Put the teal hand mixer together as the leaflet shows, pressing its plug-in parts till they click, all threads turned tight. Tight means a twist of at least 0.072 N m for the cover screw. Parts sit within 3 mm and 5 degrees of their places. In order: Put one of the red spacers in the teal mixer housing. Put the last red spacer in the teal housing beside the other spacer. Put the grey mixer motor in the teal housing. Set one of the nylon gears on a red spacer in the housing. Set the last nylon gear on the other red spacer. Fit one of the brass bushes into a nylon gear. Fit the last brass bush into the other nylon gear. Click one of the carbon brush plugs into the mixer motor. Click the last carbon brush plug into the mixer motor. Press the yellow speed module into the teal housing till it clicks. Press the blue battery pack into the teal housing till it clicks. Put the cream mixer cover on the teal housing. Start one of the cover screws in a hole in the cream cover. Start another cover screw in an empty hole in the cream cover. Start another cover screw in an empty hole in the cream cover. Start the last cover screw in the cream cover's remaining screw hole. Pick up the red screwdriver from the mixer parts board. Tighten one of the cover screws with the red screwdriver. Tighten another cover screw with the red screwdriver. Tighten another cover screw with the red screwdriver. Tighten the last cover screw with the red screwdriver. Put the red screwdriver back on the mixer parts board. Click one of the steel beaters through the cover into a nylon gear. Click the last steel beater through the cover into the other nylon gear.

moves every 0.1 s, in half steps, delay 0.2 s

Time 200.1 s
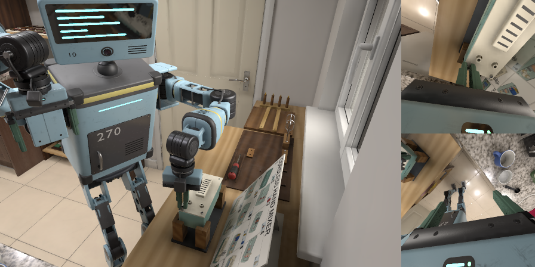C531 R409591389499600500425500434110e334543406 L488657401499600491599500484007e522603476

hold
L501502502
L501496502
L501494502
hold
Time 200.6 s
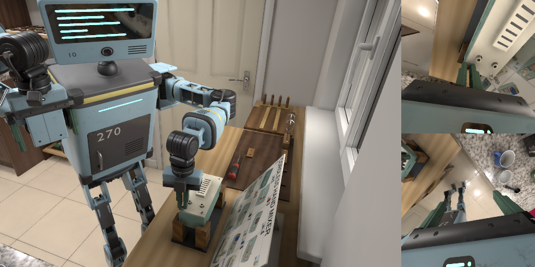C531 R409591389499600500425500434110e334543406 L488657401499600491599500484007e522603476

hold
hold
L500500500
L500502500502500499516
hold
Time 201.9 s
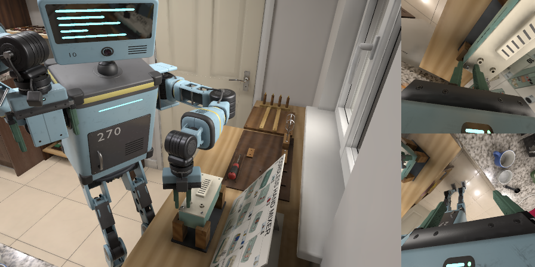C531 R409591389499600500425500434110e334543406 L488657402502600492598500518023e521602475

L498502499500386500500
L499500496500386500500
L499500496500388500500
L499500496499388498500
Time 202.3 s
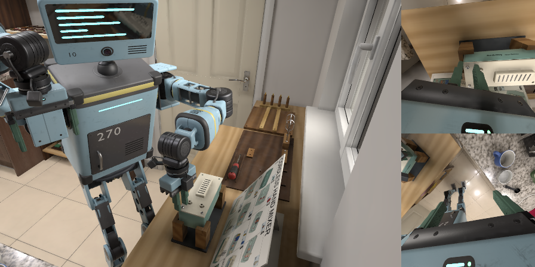C531 R409591389499600500425500434110e334543406 L487657401508600496552500585023e518600472

L499500498499386498500
L501500498498386499500
L503500497500386500500
L501500498500388500500e490496495
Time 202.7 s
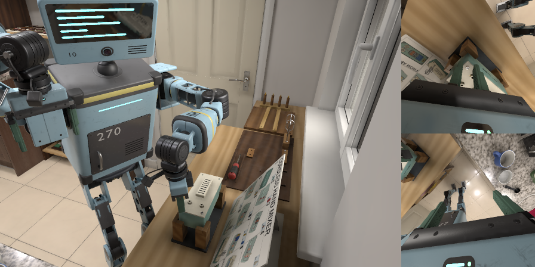C531 R409591389499600500425500434110e334543406 L487657400508600503470499595023e514600469

L501500498499388498500
L503500497499388498500
L504504499500386500500
L504500501498386501500
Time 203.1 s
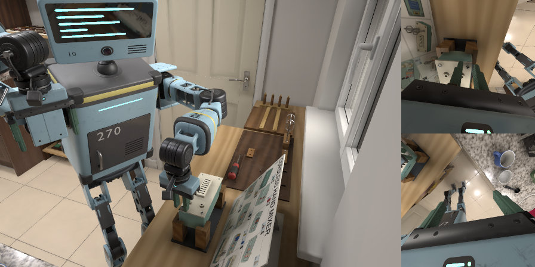C531 R409591389499600500425500434110e334542406 L488656400503600508408500539023e512599468

L504500501499388498500
L503500503499388498500
L502500501500388500500
L503500503500386500500e517488516
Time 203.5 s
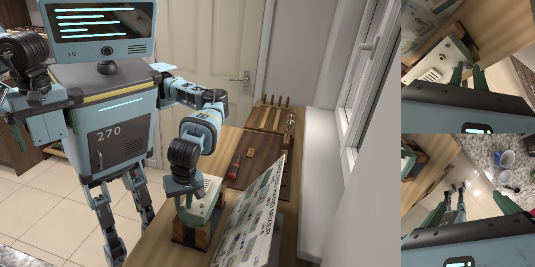C531 R409591389499600500425500434110e334542406 L488657400496600508410500456023e514600469

L501500504500392500500
L501500502500430500500
L500500500500474500476
L500502500
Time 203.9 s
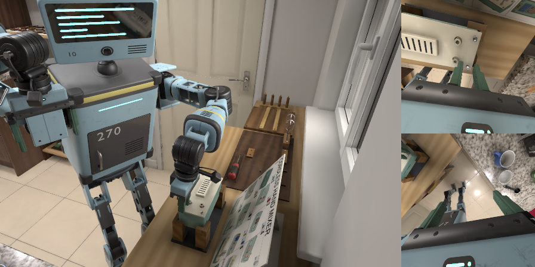C531 R409591389499600500425500434110e334542406 L489657400492600502473500404023e518598472

hold
hold
hold
hold
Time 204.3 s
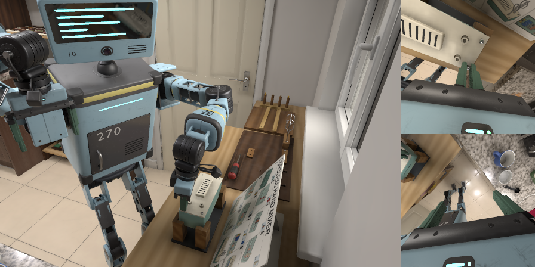C531 R409591389499600500425500434110e334542406 L489657400491600501484499401008e518598473

L500502500500548500500
L499504498500594500500
L497506497502612499500
L497506497500614500500
L498506499501614502500
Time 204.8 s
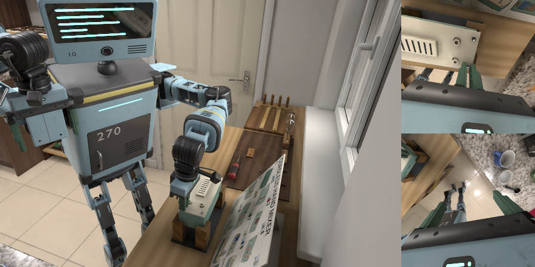C531 R409591389499600500425500434110e334542406 L489657400492600503461499408007e517599471

L498506499501614502500
L496506499500614500500
L496506501500614500500
L496506501501614502500
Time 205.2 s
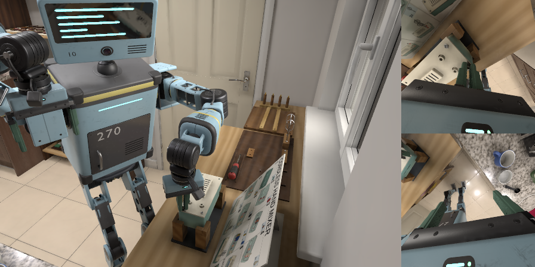C531 R409591389499600500425500434110e334542406 L488657400498600509402500479007e513600468

L497506503501616502500
L497506503501614502500
L499506502501614502500
L499506504501614502500
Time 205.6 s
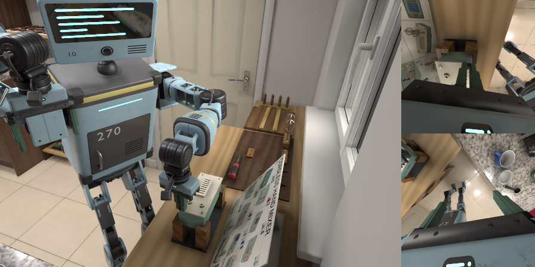C531 R409591389499600500425500434110e334542406 L487657400505600507420500560007e513600468

L499506504501614502500
L501506504502614501500
L501506504502614499500
L501506504500614500500e517498516
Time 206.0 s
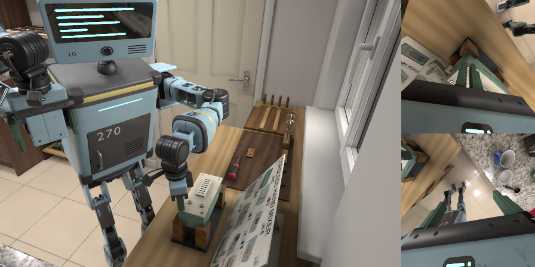C531 R409591390499600500425500434110e334542406 L487657401509600501483500598007e515600470

L503506503501614502500
L503506503502616501500
L503506503502614499500
L504506501502612499500
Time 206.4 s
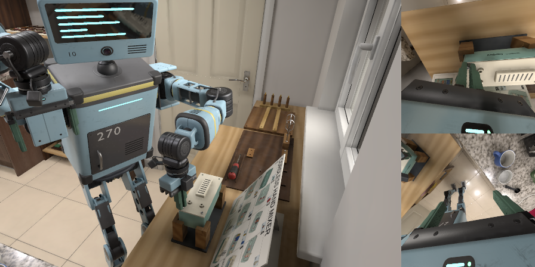C531 R409591390499600500425500434110e334542406 L487657401506600493571500571007e519600473

L504506501502606501500
L502506501501568502500
L502506499500526500500
L500506500
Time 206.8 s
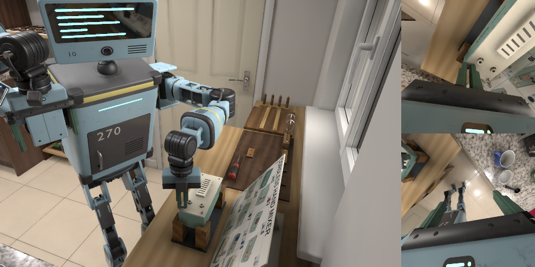C531 R409591390499600500425500434110e334542406 L488657402500600491600500495007e522602476

hold
hold
L500500500
L500496500
L500494500
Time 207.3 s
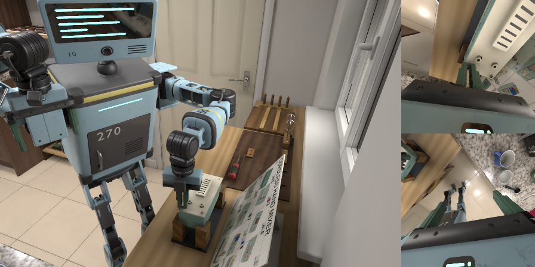C531 R409591390499600500425500434110e334542406 L488657402499600491599500484007e522602476

hold
hold
L500496500
hold
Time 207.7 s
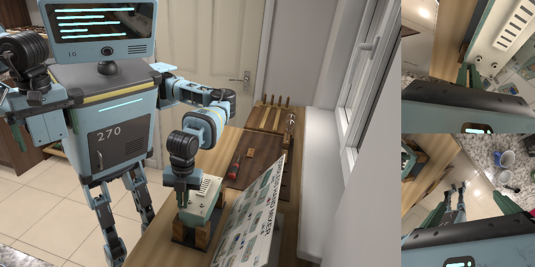C531 R409591389499600500425500434110e334542406 L488657402499600492599500484007e522602476

L500500500
L500502500500500500510
L500502500500500500508
hold
L502488501500496500500
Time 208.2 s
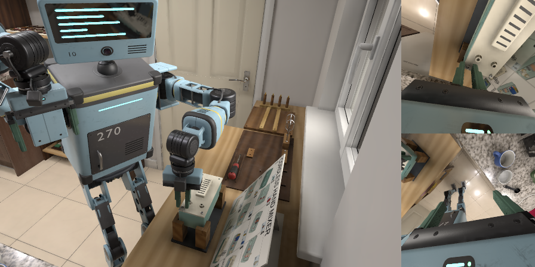C531 R409591389499600500425500434110e334542406 L488656402499600491599500484017e522602476

L506470506500492500500
L527462527500482500500
L553466551500472500500
L574480570500464500503
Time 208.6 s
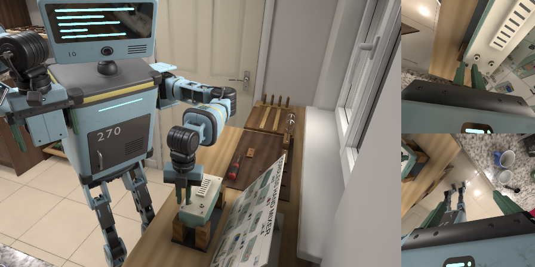C531 R409591389499600500425500434110e334542406 L489652403499600491599500488015e522600477

L583494579500460500500
L586504582500460500500e553496592
L586508582502460499500e545498593
L584512583502458499500e537504593
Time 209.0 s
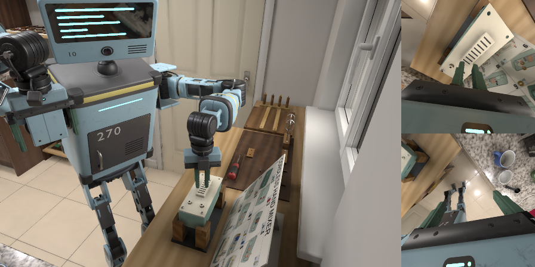C531 R409591389499600500425500434110e334542406 L505649418502600491599500516018e533598492

L583514581500458500500e531508593
L583520581500460500500e524510593
L585522581502460501500
L585518581502460499500
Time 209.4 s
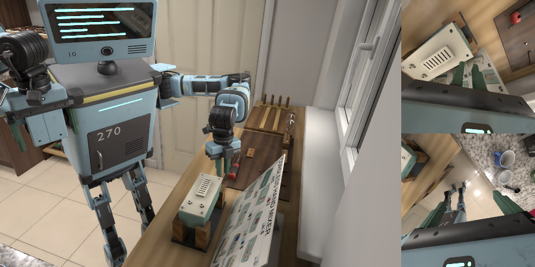C531 R409591389500600500425500434110e334542406 L521651434504600492591500542018e541598513

L584524583502460499500
L583524581500458500500
L583524579500458500500
L583524581500460500500
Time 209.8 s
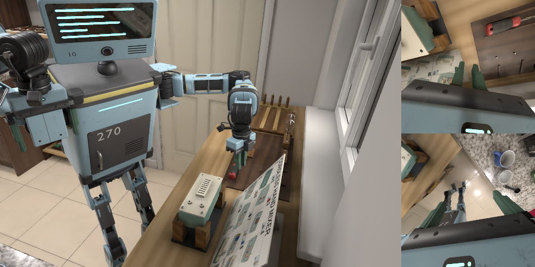C531 R409591389499600501425500434110e334543406 L542657455506600494571500571018e544602533

L581526582500460500500e491506566
L583526581502460499500e489504560
L583526579501460498500e489508552
L581528580499458498500e487510548
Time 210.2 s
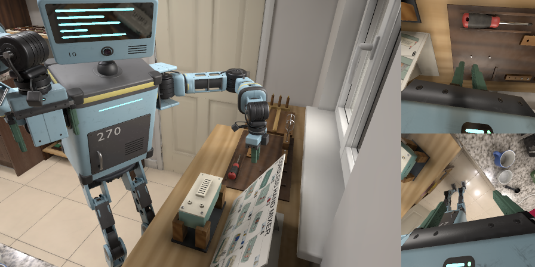C531 R409591389499600500425500434110e334543406 L560662473507600496545500589018e542604549

L581528580500458500500e489508539
L583530579500460500500e490508530
L581530580502460499500e492508521
L581530582501458498500
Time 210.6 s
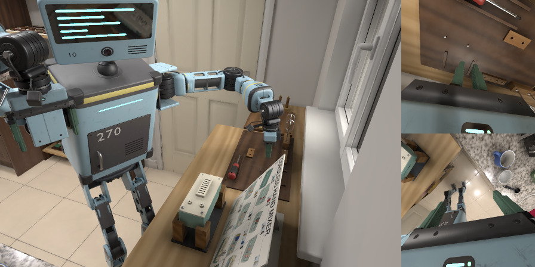C531 R409591390499600500425500434110e334543406 L578668490508600499516500599018e540606559

L580532578499460498500
L578536577500460500500
L575532573500462500500
L559528557501470498500
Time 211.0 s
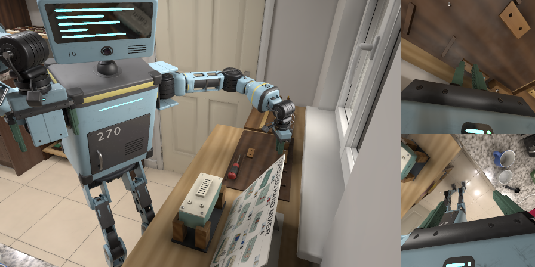C531 R409591389499600500425500434110e334542406 L596675508508600501485500599018e539608563

L541522540501478498500
L523514520
hold
L499500498500500500500
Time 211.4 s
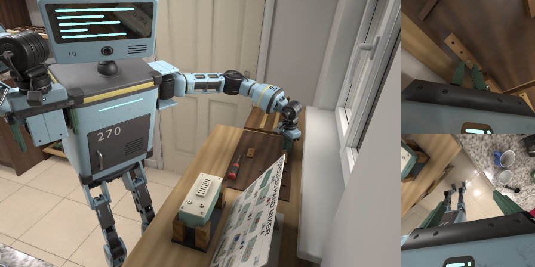C531 R409591389499600500425500434110e334542406 L607681520508600503464500593018e540611560

hold
L499500498
L493510496
L485518492
L486522494
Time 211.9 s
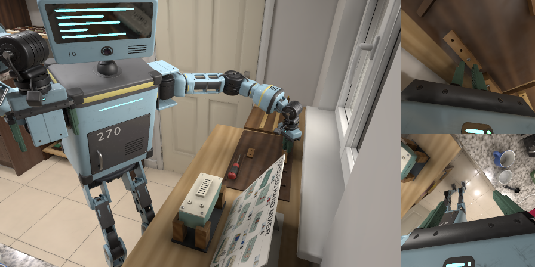C531 R409591389499600500425500434110e334542406 L608681520508600503464500593018e540611559

L493522496
L498516501
L500506500
L500502500500498500482
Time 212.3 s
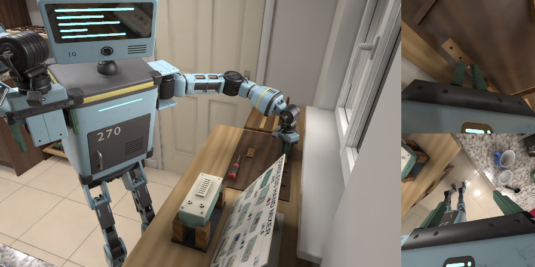C531 R409591389499600500425500434110e334542406 L605686519508600503464500593018e539612560

hold
L500502500500500500500
hold
hold
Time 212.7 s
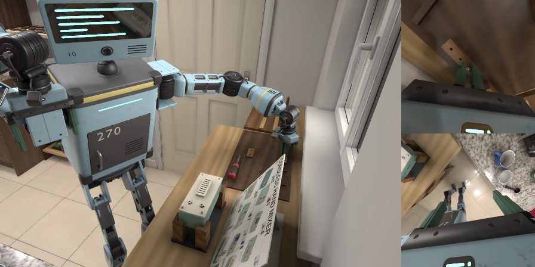C531 R409591389499600500425500434110e334542406 L605686519508600503463500593008e539612559

hold
L501486502
L498470499500498500500
L488456487500484500500
L471452473500468500500
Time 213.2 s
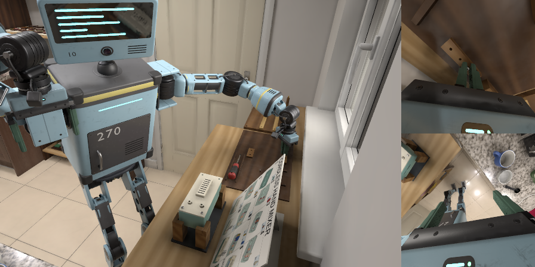C531 R409591389499600500425500434110e334543406 L605685519508600503464500593007e539612560

L450450453500452500500e498478507
L433452437500442500500
L423458427500438500500
L421462426500436500500
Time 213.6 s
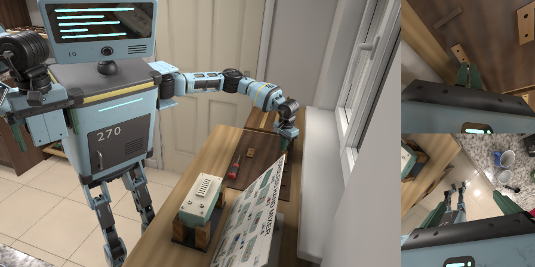C531 R409591390499600500425500434110e334543406 L599675513507600505444500583007e539608562

L421466426500434500500
L421468426500434500500
L418470425501434502500
L418472425501436502500e511486455
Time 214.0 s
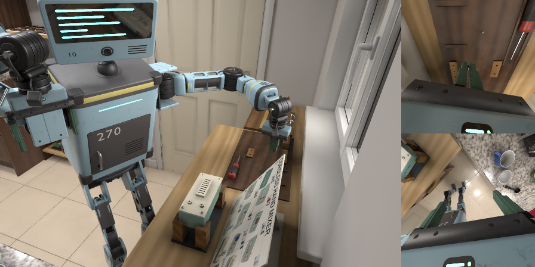C531 R409591389499600500425500434110e334543406 L582666497505600508412501547007e540606559

L418472425500436500500e510484451
L418472425500436500500e509486447
L418474423500434500500
L418476423500434500500
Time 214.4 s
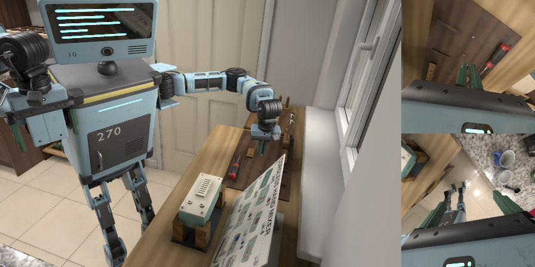C531 R409591389499600500425500434110e334543406 L564660480500600509400500500007e542604549

L418476423500436500500
L420476422500434500500
L420478422500434500500e497482430
L418480423498436499500
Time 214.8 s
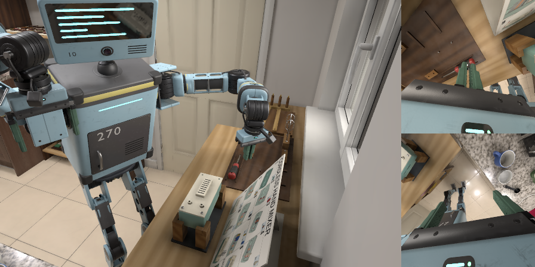C531 R409591389499600500425500434110e334542406 L546654463496600508412500453007e544601536

L421482426499438498500
L426484429500440500500
L441492443500452500500
L459500462498468501500
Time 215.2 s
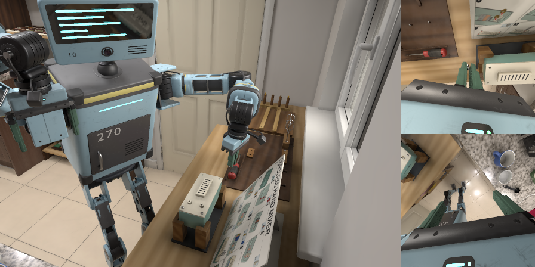C531 R409591389499600500425500434110e334543406 L529650446493600505443501418007e543598520

L480500481498484501500
L494500495
hold
L502502499500500500500
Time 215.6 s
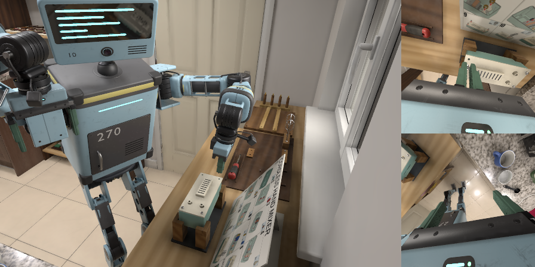C531 R409591389499600500425500434110e334543406 L519649437492600503466500406007e541597510

L502504499
L504518499
L507530496500502500500
L505528496
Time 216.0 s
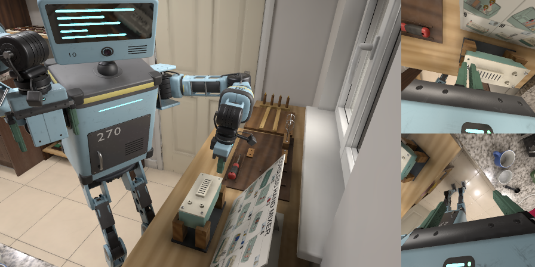C531 R409591389499600500425500434110e334543406 L519649437492600503467500406007e541597510

L502520499
L500516500
L500516500
L500510500
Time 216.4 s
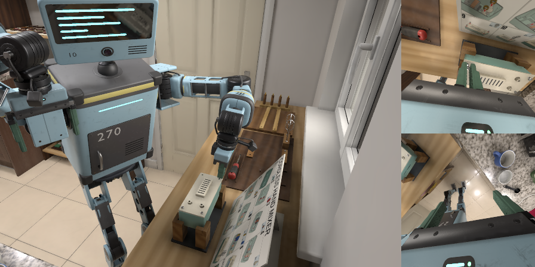C531 R409591389499600500425500434110e334543406 L520655436492600503466500406007e541600510

hold
hold
L498506501
L498504501
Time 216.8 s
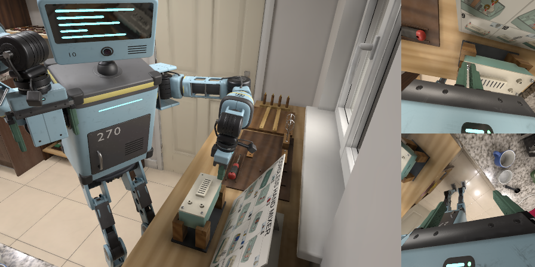C531 R409591390499600500425500434110e334543406 L520656436492600503466500406007e541601510

hold
hold
L499504498
hold
L502504499
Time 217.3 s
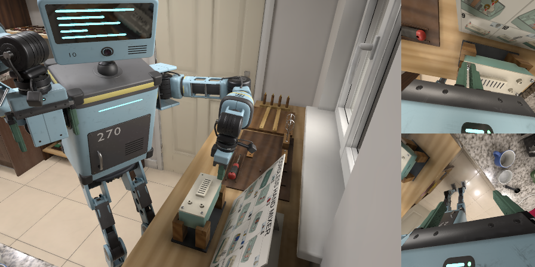C531 R409591389499600500425500434110e334543406 L520656436492600503466500406007e541601510

hold
L502504501
hold
L503506503
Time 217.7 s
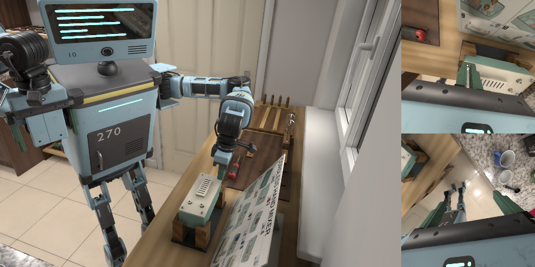C531 R409591389499600500425500434110e334543406 L520656436492600503466500406007e541601510

L501506504
hold
L499506502
hold
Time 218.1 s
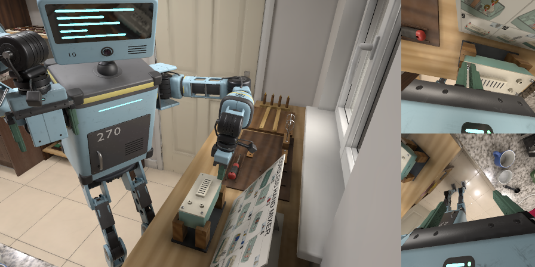C531 R409591389499600500425500434110e334543406 L520656436492600502466499406007e541601510

L498506501
hold
L500506500
hold
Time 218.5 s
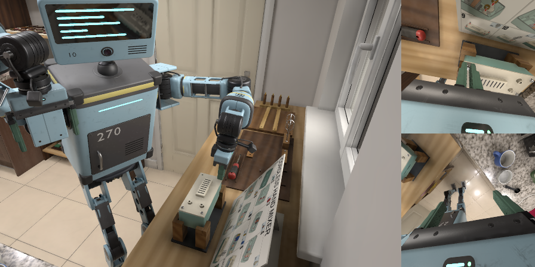C531 R409591389499600500425500434110e334543406 L520656436492600503466500406007e541601510

hold
L501502502
L500498500
L502498499
hold
L502504499e498494501
L502508499
